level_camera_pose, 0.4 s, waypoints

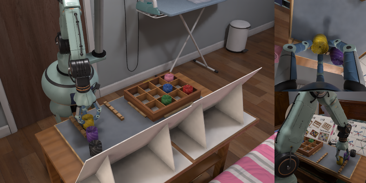R -232 798 969, 0 100 0, 49 0 -87, 48, tips 0 -33 147, 28 16 147, -26 15 147. Base. Camera 869, -1 56 83, 100 1 0
R442700492500600500549500413048t500500500i500500500m500500500 B500500500

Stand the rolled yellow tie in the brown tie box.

R442700492500600500549500413030t500510497i488494496m510494496
